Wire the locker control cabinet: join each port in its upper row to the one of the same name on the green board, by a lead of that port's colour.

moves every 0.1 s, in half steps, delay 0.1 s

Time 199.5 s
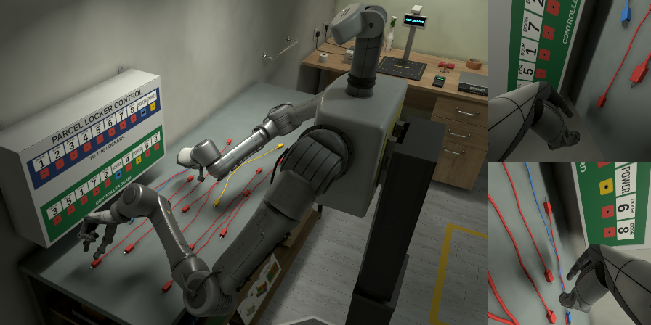C534 R460741591523576560406500535014t515529634i517571635m507547580r490543571e546690601 L399735473466580450582499443016t515473634i517429636m507453580r489456571e491709415

R468526512499516503500t500500501i500500501m500501500r499500500 L490554564496486506500t500499500i500501500m500501500r501500500
R478518508498512501500t500499501i499505502r500500501 L494540545497492503500t500496500
R489510504500508500500t499500501i499503501m500500501r500500501 L497522527497494503500m500500501r500500501
R496502501t500500501i499504501m500500501 L502510510t501491498i501508497m500500499r500500499
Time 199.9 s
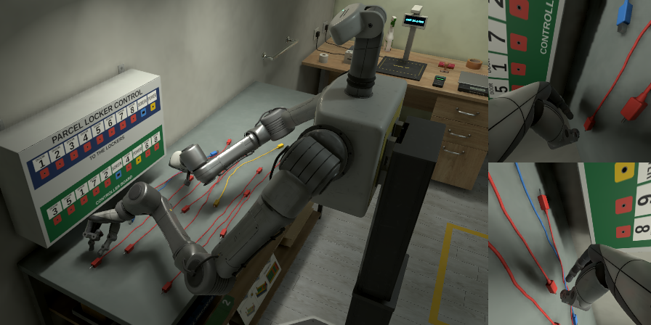C534 R454746593529577557411500545010t515532634i517567635m507548580r489543571e540691594 L396746484469577444587499451011t515470634i517432635m507453580r490456571e489711432

Lt500499500i499499500m500499500r499500500
L502498499
Rt500499500 Lm500500501r500500501
Lt500501501
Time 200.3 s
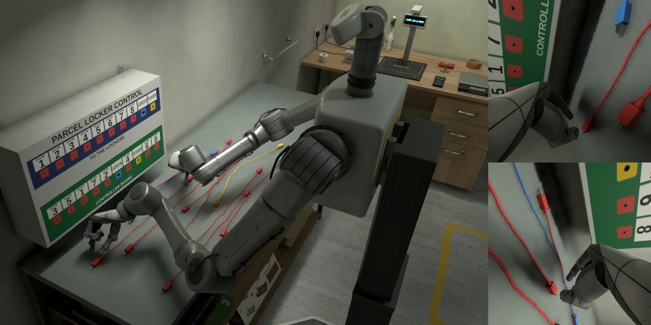C534 R453746593530576557411500546010t515532635i517569636m507547581r489543571e539691593 L396746485469576443588500452010t516468634i516432635m507452580r489456571e489711434

Li500499500
L501498497
hold
hold
hold
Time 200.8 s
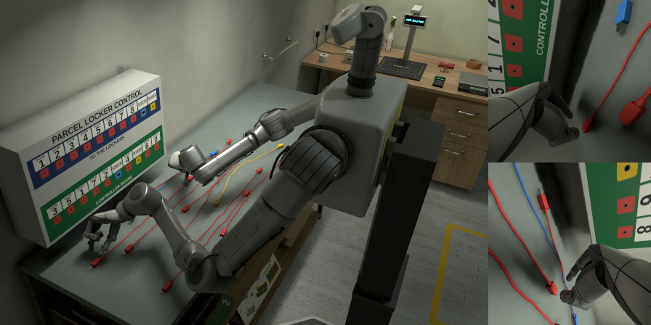C534 R453746593529576557411500546011t515532634i517569636m507547581r489543571e539691593 L396746485469576444588500452010t515468635i516431635m507453581r489456572e489711434

R505506502 L500506496
R508516505 L499516492502498499500
R512526508 L500524487
R510530509 L500528489500498500500
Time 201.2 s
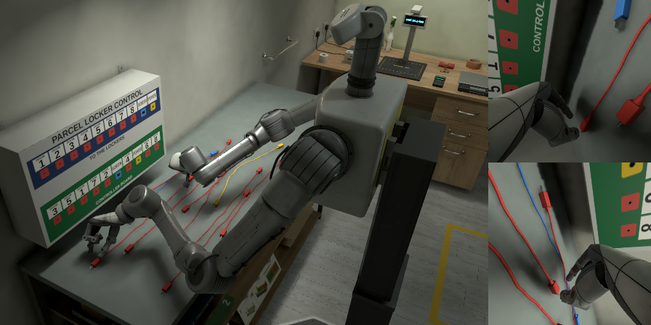C534 R454749594529577557411500546011t515532634i517569636m507547581r489543571e539691593 L396749484470577444588500452010t515468635i516431635m507453581r489456572e489711433

R508530505 L501528491
R504524500t500502500i500498500 L503526497t500497500i500502500
R502516499t501505500i500494500 L504518499t501494500i500505500
R502510499t501505500 L502510499
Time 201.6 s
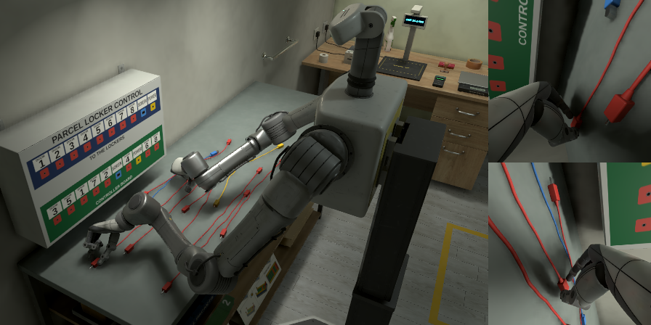C534 R455755595530576557411500546009t516533634i517568636m507547581r489543571e541693592 L396755483470577443588500453008t516467635i517432636m507453581r489456572e491712433

Rt501505500i501494500 L502504499t501494500i501505500
Rt500501500i500498500 Lt500498499i500502499
R503500501t500506498i501492497m500500498r500500499 Lt501492497i501508497m500500498r500500499
Rt501513496i502485495m500500496r500500497 Lt501486495i502514495m500500496r500500497
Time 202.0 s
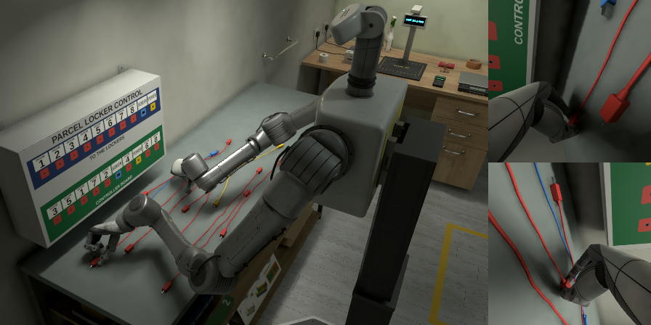C534 R455756595529576557411500546004t516536634i517564636m507547580r489543571e541694591 L396756482470577443588500453003t516463634i517435635m507453580r489456571e491712434

Rt501512496i502487495 Lt502482494i503516494
Rt501513496i502487495m500500497r500500497 Lt502483494m500500497r500500497
Rt501515495i502485494m500500497r500500497 Lt502483494m500500497r500500497
Rt501516495i503484494m500500497r500500497 Lt501483494m500500497r500500497
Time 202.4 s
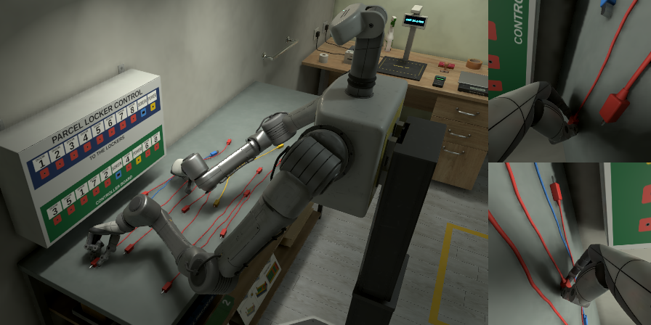C534 R455756595529576557411500546003t516537634i517563635m507548576r489543568e541694591 L396756482470577443588500453002t516462634i517436635m507453576r489456568e491712434

R504498499t501516495m500500497r500501497 L502496499t501484495m500500497r500500497
R505488496498498501500t501516495m500500497r500501497 L506488498t501484495m500500497r500499497
R509474495t501516495m500500497r500501497 L510474498500502500500t501484494m500500497r500499497
R514454491500494500500t501513495i502486495m500500497r500501497e507484525 L518452496500506500500t501484494m500500497r500499497
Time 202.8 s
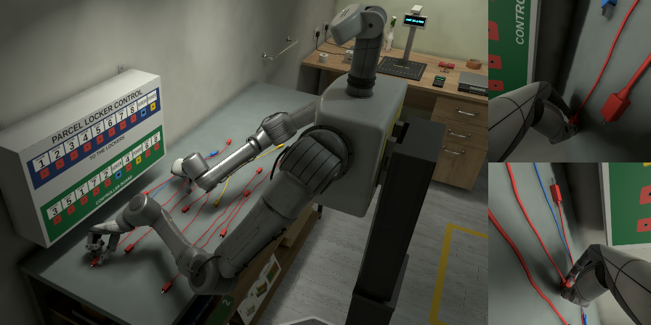C534 R455755595529577557411500545002t516537634i518563635m507548573r489544564e541694591 L396755482470577443588500453002t516462634i518436635m507452573r489456564e491712433

R522436485500488500500t501508497i501491497m500500497e512478538 L525434493500512500500t502484494m500500497r500499497
R528420479500478500500t501507498i501492498m500500497r500501498 L533420490502520499500t501484495m500500497
R528414472497472499500t501509498i501491497m500501497r500501499 L538416488501528497500t502484495m500499497r500499499
R520418463497468499500t501511497i502489496r500501499 L535422485499532498500t502484495e494484434
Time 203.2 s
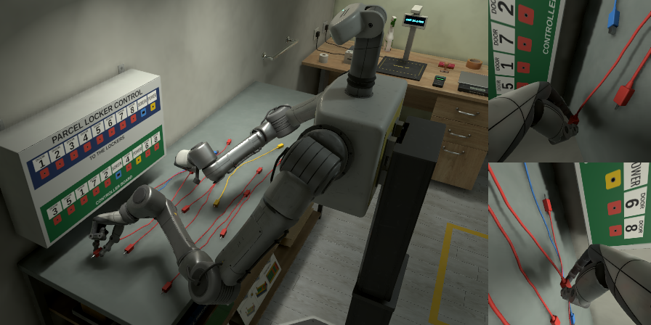C534 R459741591522577560406500534003t516536634i517563636m507548569r489546561e545690599 L401741481464577448582500443002t516462634i518436635m507452569r489454561e492712426

R509424450497466499500t501513496i502487495 L529434485499534498500t502484495
R491436435499466498500t501515495i502486495e481472511 L515450484501532497500t502484495
R477444423499468498500t502517494i502485494e464472494 L509462484501532497500t502484494
R468448414497468499500t502514495i502487495e457476482 L504470483501532497500t502484494
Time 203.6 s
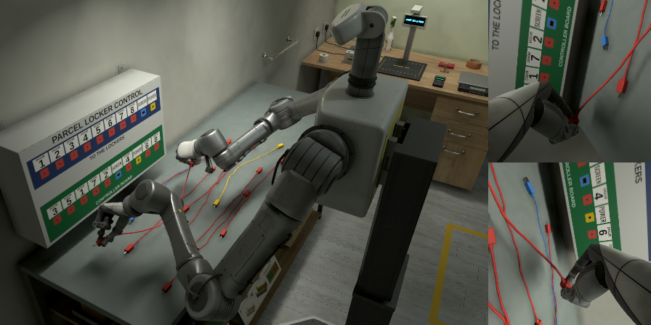C534 R459727580507578562401501511003t516537634i517563635m507549567r489546560e546685606 L405729478454578458567499425002t516462634i518436635m507451567r489454561e492709412

R464450411497468499500t501508498i501492498e455478476 L502472482501532497500t502484494
R465450413497468499500t501506498i501493498e452478475 L502474482501532497500t502484495
R467452412496468500500m500499501e452476475 L503472484501532497500
R465452413496470501500t501508498i501492497e453474473 L503472486501532497500
